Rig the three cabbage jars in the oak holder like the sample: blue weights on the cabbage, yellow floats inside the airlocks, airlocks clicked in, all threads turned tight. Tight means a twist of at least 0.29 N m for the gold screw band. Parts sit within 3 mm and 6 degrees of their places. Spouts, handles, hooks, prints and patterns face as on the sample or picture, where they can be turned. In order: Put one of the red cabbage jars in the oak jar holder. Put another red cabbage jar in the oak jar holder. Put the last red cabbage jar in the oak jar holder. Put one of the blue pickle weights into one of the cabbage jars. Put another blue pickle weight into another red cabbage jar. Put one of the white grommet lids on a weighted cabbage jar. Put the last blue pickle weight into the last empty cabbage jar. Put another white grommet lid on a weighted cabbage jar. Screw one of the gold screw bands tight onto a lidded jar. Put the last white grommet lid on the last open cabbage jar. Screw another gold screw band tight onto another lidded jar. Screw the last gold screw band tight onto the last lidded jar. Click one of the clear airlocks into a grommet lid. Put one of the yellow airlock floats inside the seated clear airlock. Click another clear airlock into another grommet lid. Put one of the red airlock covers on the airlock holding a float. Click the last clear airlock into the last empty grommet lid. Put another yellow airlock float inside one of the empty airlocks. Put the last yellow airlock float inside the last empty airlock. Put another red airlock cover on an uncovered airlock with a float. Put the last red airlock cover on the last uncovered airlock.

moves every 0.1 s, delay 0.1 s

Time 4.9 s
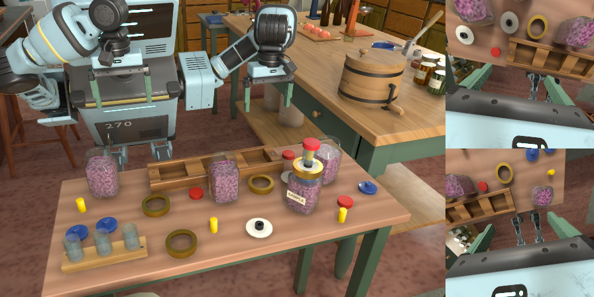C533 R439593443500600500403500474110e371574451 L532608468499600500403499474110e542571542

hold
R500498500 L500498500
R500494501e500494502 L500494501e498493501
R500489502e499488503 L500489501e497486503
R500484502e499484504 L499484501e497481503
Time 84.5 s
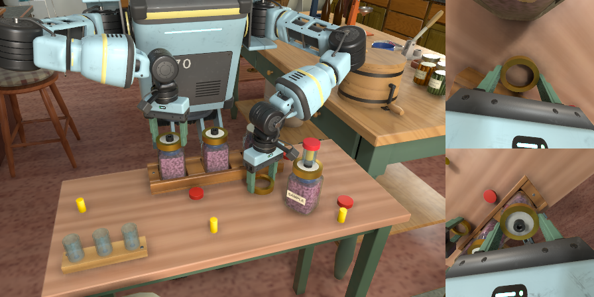C533 R464625450500600500407500536072e391553432 L528657441500600500422500438072e586570482

R499500500500554500500
R499501500501555500500e500499500
R499501500501555499500
R499501501500554500500
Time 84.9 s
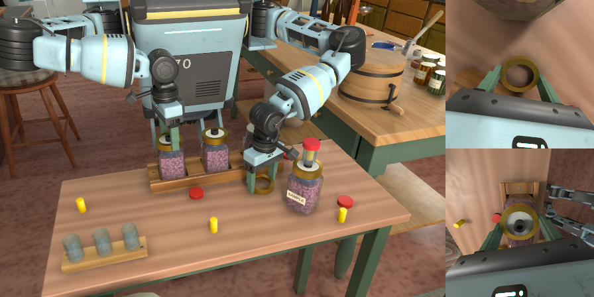C533 R464625449500600500463500593072e391553432 L528657441500600501422500438072e586570482

R499501501500553500500e501499500
R500501501501554500500
R500501501501554499500
R499501501500554499500e498501500
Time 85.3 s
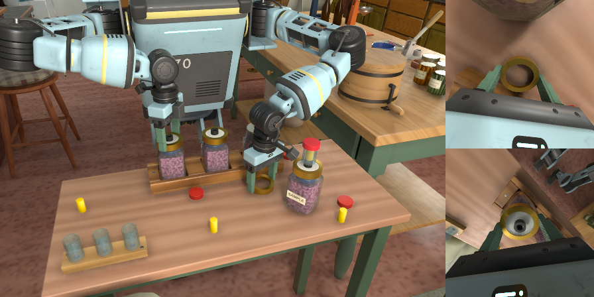C533 R464626449500600500533500594072e391553432 L528657441500600500422500438072e586569482

R499501501500554499500
R500501501501554499500e499500500
R500501501501554499500
R500501501501554499500e499500500
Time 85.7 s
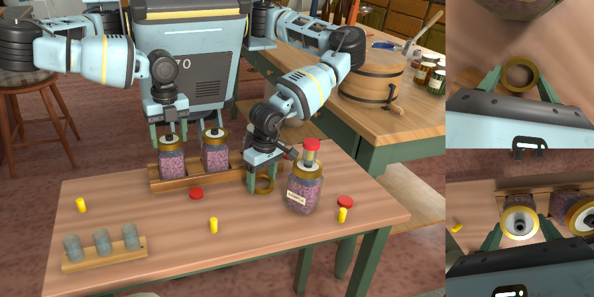C533 R463626449500600499591501541072e391553432 L528657441500600501422500438072e586570482

R500501501501552499500
R500501501501541499500
R500501501500529499500
R501500501500520499500e499499500
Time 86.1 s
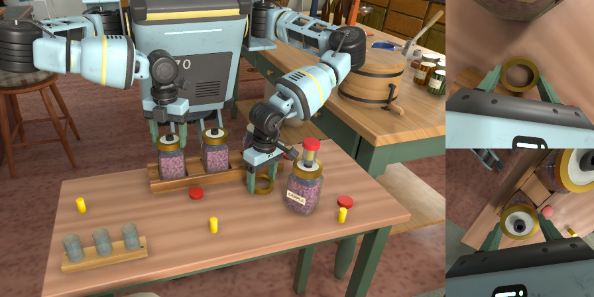C533 R463626449500600500593500464072e391554431 L528657441500600500422500438072e586570482

R501500500500514500500
R501500500501511500500
R501500500500511499500
R500500501500511499500
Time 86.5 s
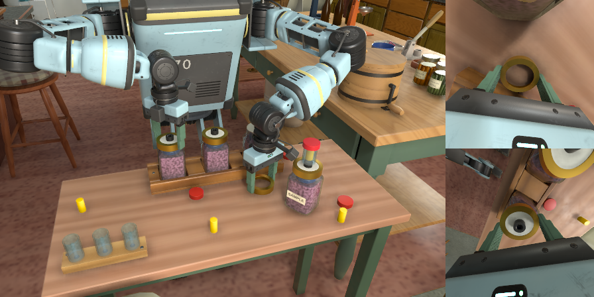C533 R463626449499600500583501444072e391554431 L528657441500600501422500438072e586570482

R501500501500511499500
R501500501500512499500
R501500501500513499500
R500500500500496500500
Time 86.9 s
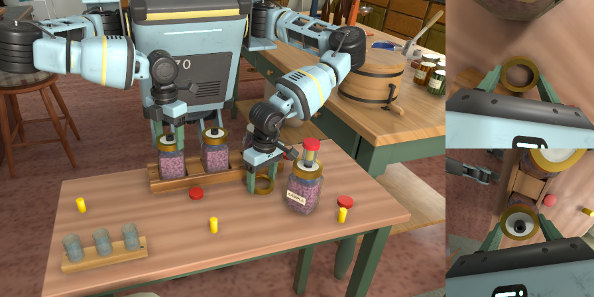C533 R463626450500600500574500433072e391554431 L528657441500600500422500438072e586570482

R499500499500492501500
hold
hold
hold
R499500499500497500500
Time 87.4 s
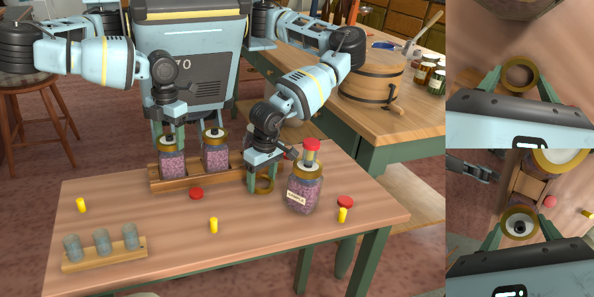C533 R463626450500600500578500437072e391554431 L528657442500600500422500438072e586570482

R499500500500495500514
R500500500499496500500
hold
hold
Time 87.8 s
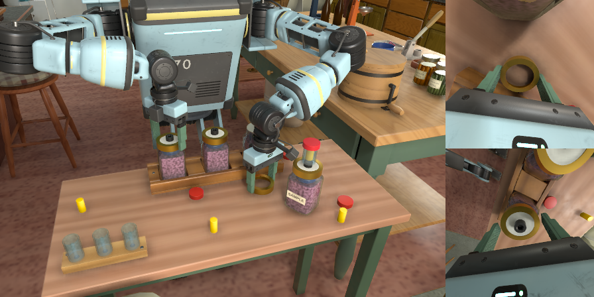C533 R463626450500600500580500440086e390555431 L528657441500600500422500438072e586570482

hold
hold
R500491500501500500500 L500495500
R500481500501499500500 L500489500
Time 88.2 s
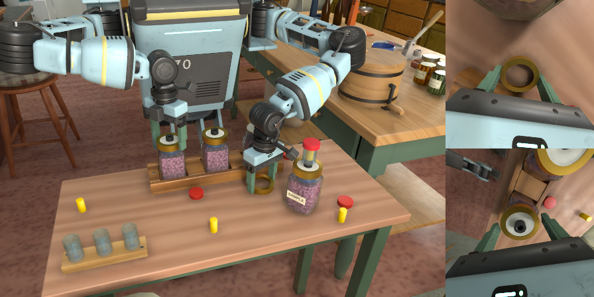C533 R463626450500600500581500441086e391554431 L528657442500600501422500438072e586570482

R500477499500496500500 L500479500499499500500
R499478498500490500460 L500471500
R497486492500478500460e494490504 L500465501500497500500
R494495484500467500460e491497504 L499463502501495500500
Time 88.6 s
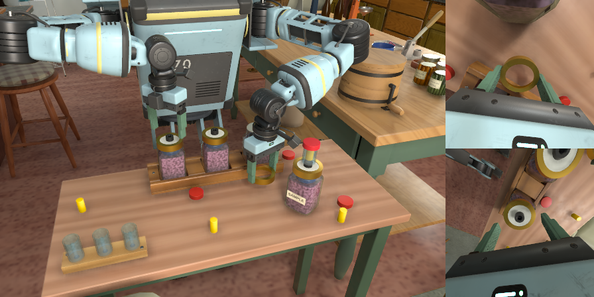C533 R463616449500600500587500451078e389550432 L528646441500600499422499437072e588565483

R490501474500462501500 L499463502501494500500
R486505466500460501500 L500465503501494500500
R484507460500460500500 L499464505500494500500
R482510456500462500500 L499464507500493500500e503477506
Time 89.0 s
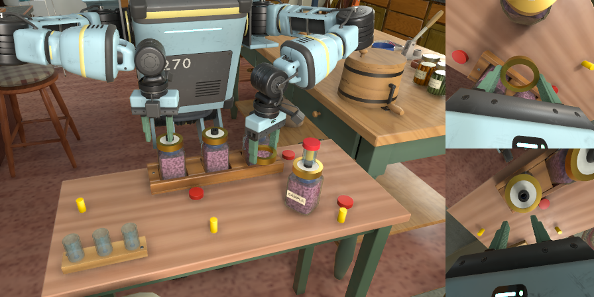C533 R458617436499600501600500507045e383551434 L528630443500600500428500430072e589557485

R481512453499463500500 L499465511500491500500e504477508
R481513453499464500500 L499466515500489500500
R481512452500464500500 L499470519500487500500
R481514452500465501500e499506500 L499479524501485500500
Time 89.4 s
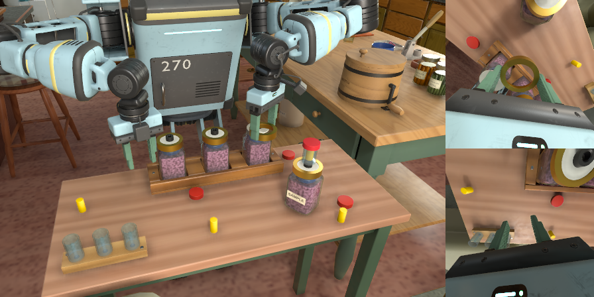C533 R450622416500600501581500558045e377556436 L527615448500600499440499420072e592548489

R481514452499464501500 L498490528501483500500
R481514452499463500500 L498500531500482500500
R482514455500462500500 L498508530500481500500
R484513457500461500500 L498512525500480501500
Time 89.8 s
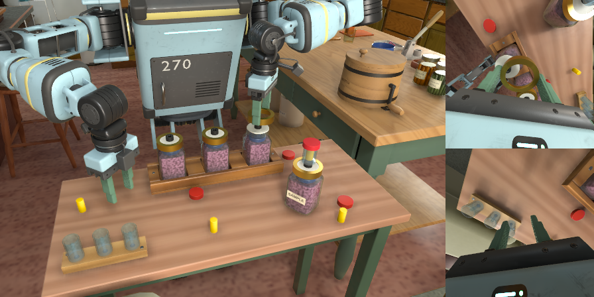C533 R443627398500600501546499589045e377560436 L527611459500600500459500409072e595544494

R486512463500460500500 L499511518501483501500e503500503
R489510470499458500500e511506495 L500507509501487500500
R493506480499462500500 L499503503500492500500
R497501490499473500500
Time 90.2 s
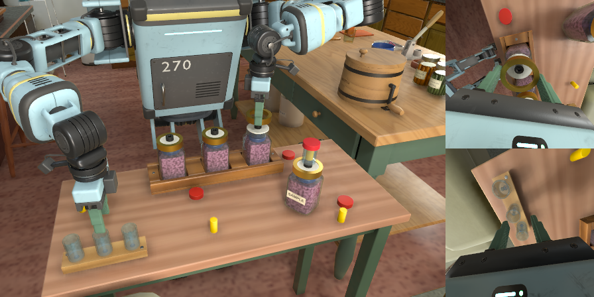C533 R436633380500600501480499598045e382564433 L526615467500600500485500401072e597544496

R499502498500484500500 L500501501
R500500499500493500500
hold
hold
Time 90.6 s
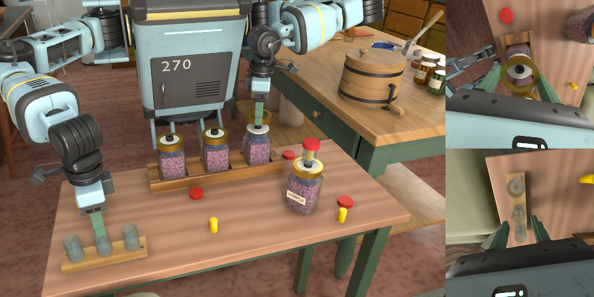C533 R435633378500600500460499592045e383565433 L526616468500600500486500401072e597544496

hold
R500506499 L500504500
R500513498499500500500 L500508500
R500523499 L500512500
R500528499 L500514500
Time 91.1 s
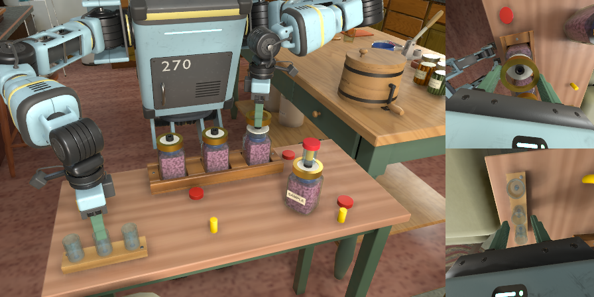C533 R435636378500600500460500592045e384566433 L526617468500600500486500401072e597545495

R500525500 L500513501
R500516500500500500476 L500510500
R500508500 L500508500
L501507500
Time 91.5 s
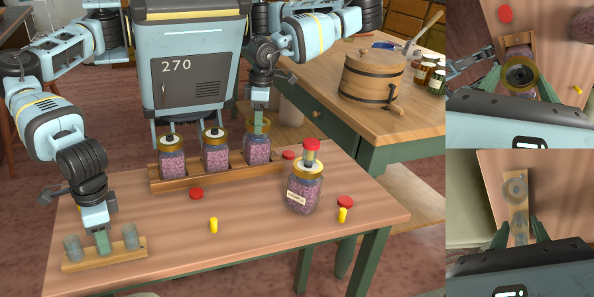C533 R435646378500600500460500592038e385571433 L526623468500600500486500401072e596548494

R500501500 L501505500
hold
hold
hold
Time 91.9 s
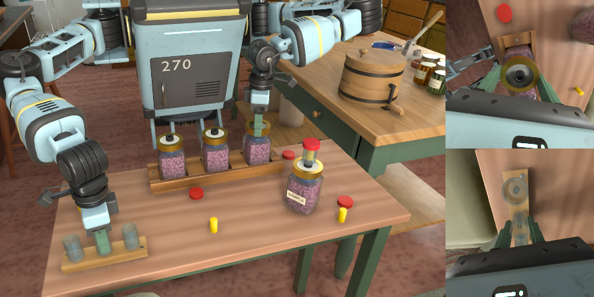C533 R435647378500600500460500592032e385571433 L526624468500600500486500401072e596549494

L500500500
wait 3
L501501500500523500504
L501501500500546500500
L501502500500554500500e500500500
L501502500499555499500
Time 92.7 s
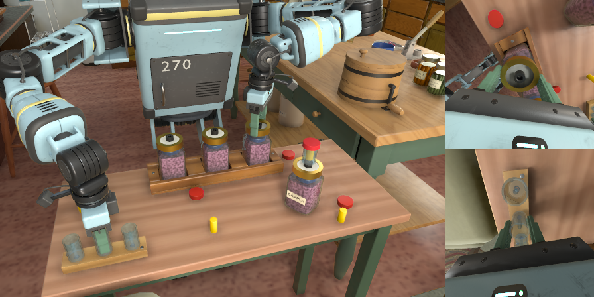C533 R435647378500600500460500592032e385571433 L526625468500600500454500411072e597550494

L501502500499554499500
L501502500500555500500e500502500
L501502500500554500500
L501501500500554500500
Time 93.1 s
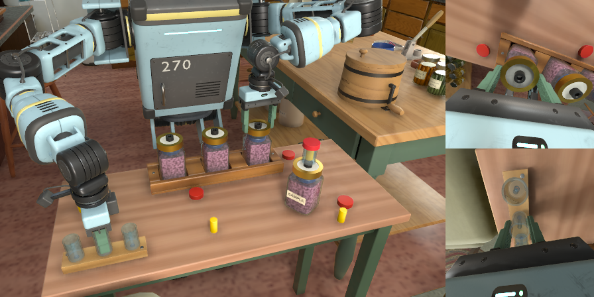C533 R435647378500600500460500592032e385571433 L526625468500600500406500465072e597550494

L501502500500555500500e500501500
L500502500500556499500
L500502500499554499500e499499499
L501501500500554500500
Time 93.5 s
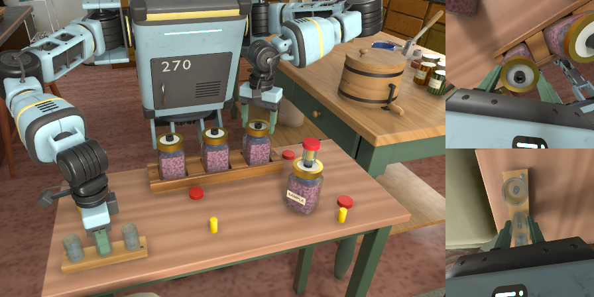C533 R435647378500600500460500592032e385571433 L526625468500600500411500545072e597551494

L501501500500555499500
L501501500499555499500e500499500
L501501500499555500500
L501501500499555499500
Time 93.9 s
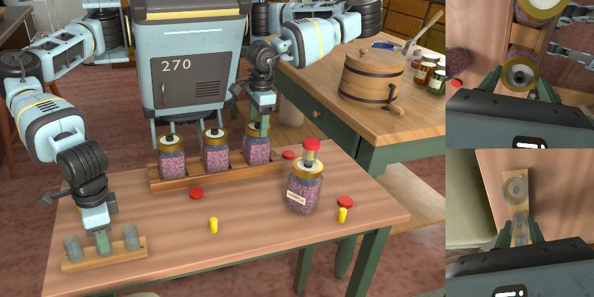C533 R435647378500600500460500592032e385571433 L526625468500600500483499599072e597551494

L501501500499555499500e499500499
L500501500499555499500
L500501500499555500500
L500501500500555500500e500499500
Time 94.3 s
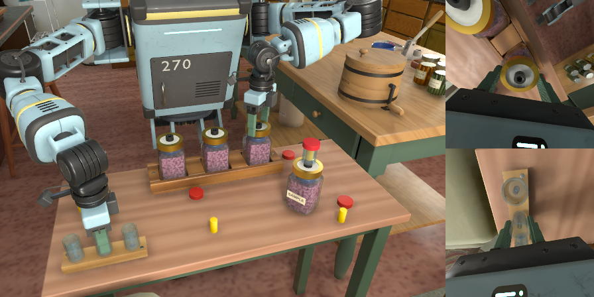C533 R435647378500600500460500592032e385571433 L526625468500600500562500579072e597551494

L500501500500554500500
L500501500500555500500
L501501500500555500500e502502501
L501501500500555500500
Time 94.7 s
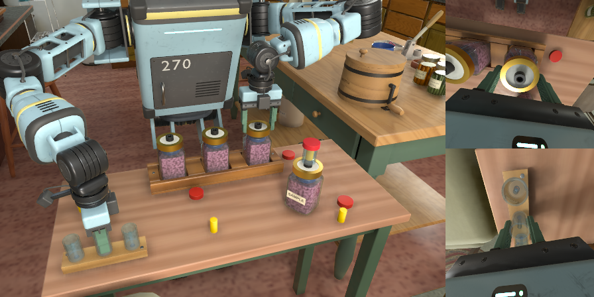C533 R435647378500600500460500592032e386571433 L526626468500600500598499518072e597551493

L501501500500555500500e501498501
L500501500500553500500
L500501500500543500500
L500501500500531500511
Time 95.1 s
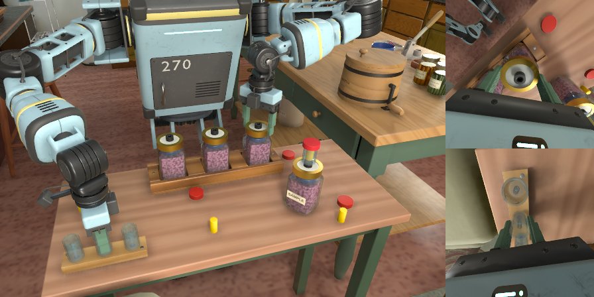C533 R435647378500600500460500592032e385571433 L526626468500600500573500431072e597551494

L501501500500518500500
hold
hold
L499500500500496500500
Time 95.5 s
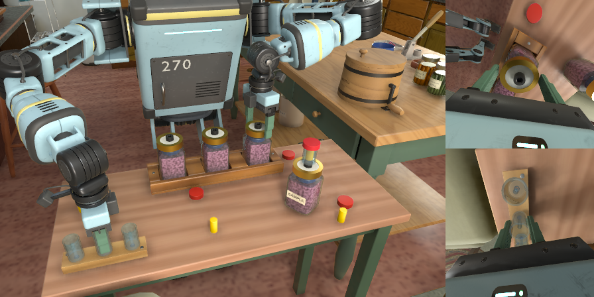C533 R435647378500600500460500592032e385571433 L526626468500600500549500413083e597552494

L499500500500479500500e500496500
L500500500500461501500
L500500499500452501500
L500500500500450500500e499500499
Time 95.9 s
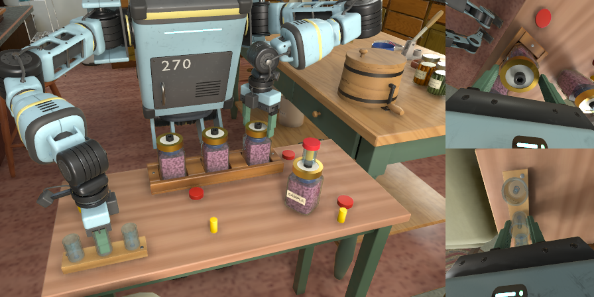C533 R435647378500600500460500592032e386571433 L526626468500600500573500432083e597551494

L500500500500450500500
L500500500500451500500e500498500
L500500499501451500500
L500500500501451500500
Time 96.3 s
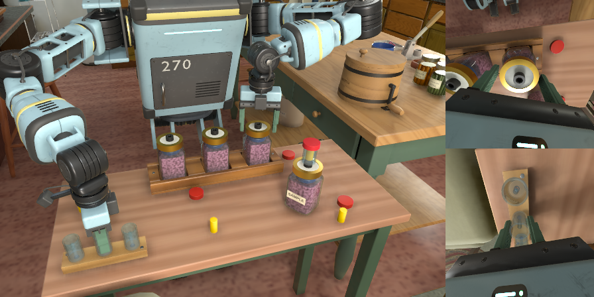C533 R435647378500600500460500592032e385571433 L526626468500600500600500501083e597551494

L500500500500450500500e500499500
L500500500500450500500
L500500500500450500500
L500500500500451500500e500499500
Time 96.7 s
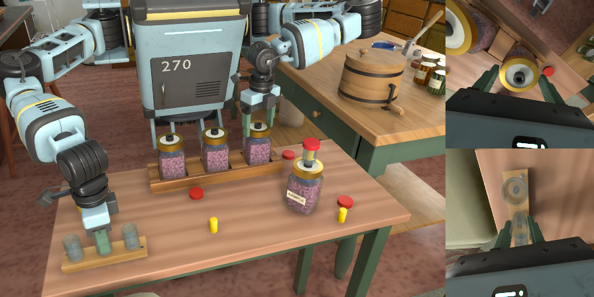C533 R435647378500600500460500592032e385571433 L526626468500600500572500570083e597551494

L500500500500451500500
L500500499500452500500
L500500499500463501500e499500500
L500500500500477501500
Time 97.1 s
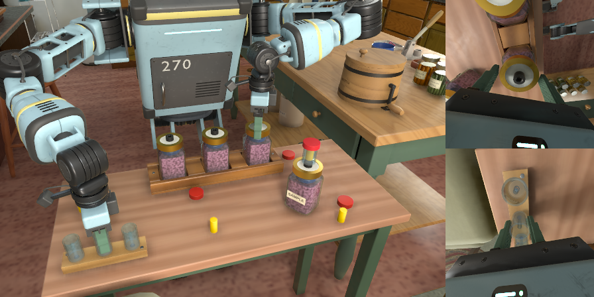C533 R435647378500600500460500592032e385571433 L526626468501600500506500600083e597552494

L500500500500489500500
L500500500
hold
L500500500501500500482
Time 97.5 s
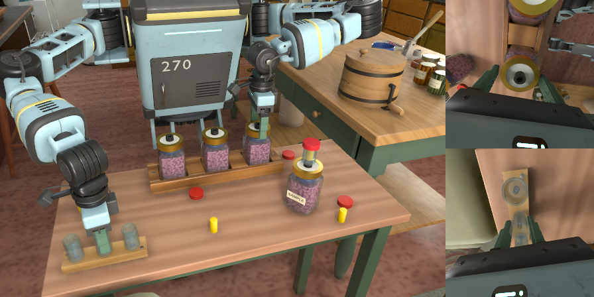C533 R435647378500600500460500592032e385571433 L526626468500600500484500599083e597551494

hold
hold
hold
hold
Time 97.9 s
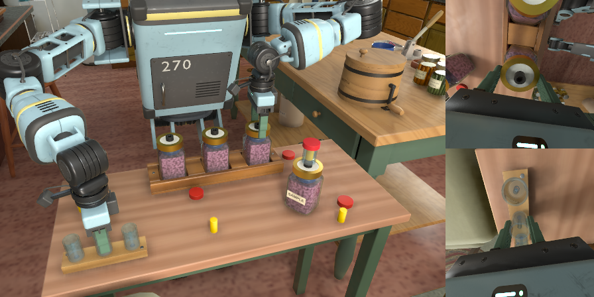C533 R435647378500600500460500592032e385571433 L526626468500600501484499599072e597551494

hold
L500500500500524500500
L500501500499547500500e499500500
L500501500499554500500
L500501500499555500500
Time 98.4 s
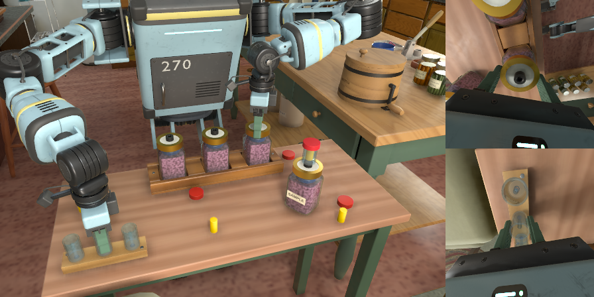C533 R435647378500600500460500592032e385571433 L526626468500600500528500596072e597552494

L500501500500555500500e500499500
L500501500500555500500
L500501501499555500500
L500501501499556500500e501499501
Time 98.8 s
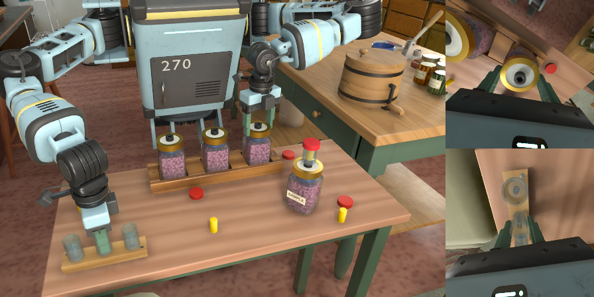C533 R435647378500600500460500592032e385571433 L526626468500600501590500544072e597551493

L500501501500555500500
L500501500500552500500
L501501500500541500500
L501501501500529500500
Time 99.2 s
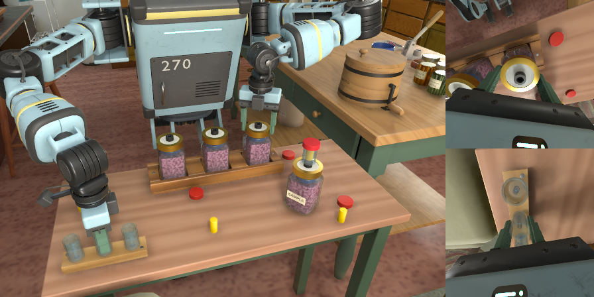C533 R435647378500600500460500592032e385571433 L526626468500600500596500474072e597552493

L501501501500519500500e499497500
L500501501500514500500
L500501500500511500500
L500501500500511500500
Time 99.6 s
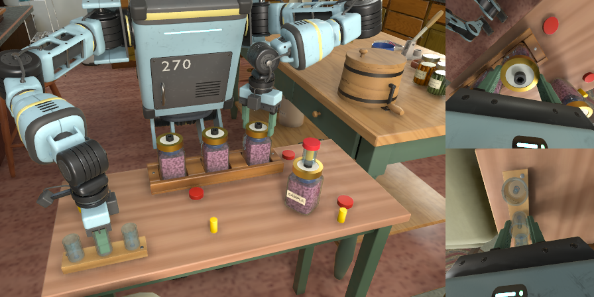C533 R435647378500600500460500592032e385571433 L526626468500600500581500442072e597551494

L501500501500512500500
L501500501500512500500
L501501501500512500500
L500501501500512499500
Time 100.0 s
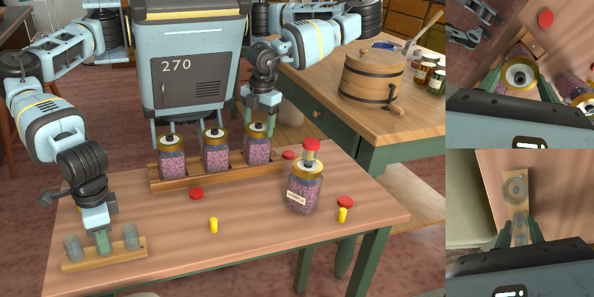C533 R435647378500600500460500592032e385571433 L526626467500600500571500430072e597552494

R500500500 L500500500500499500504
hold
hold
hold
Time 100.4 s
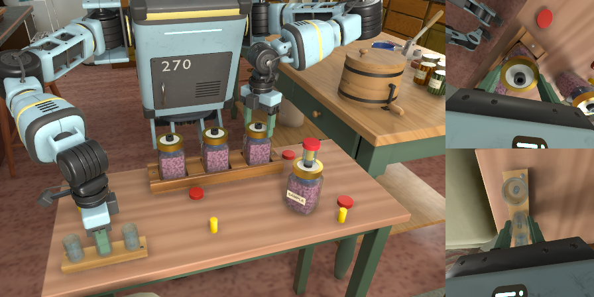C533 R435647378500600500460500592032e385571433 L526626467500600500570500429072e597552494

hold
L500500500500496501500
L500500500500494501514
L500500500500496500500
hold
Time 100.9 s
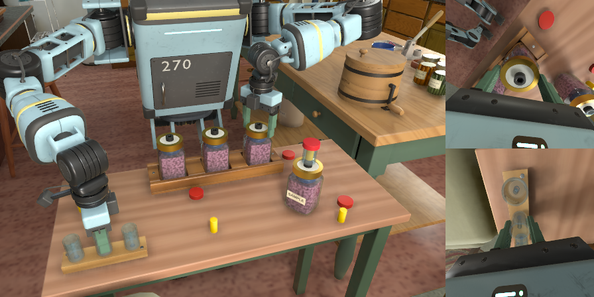C533 R435647378500600500460500592032e385571433 L526626467500600500574500433084e597552494

hold
L500500500
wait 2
R500493500 L500491500
R500483500 L500482500500499501500
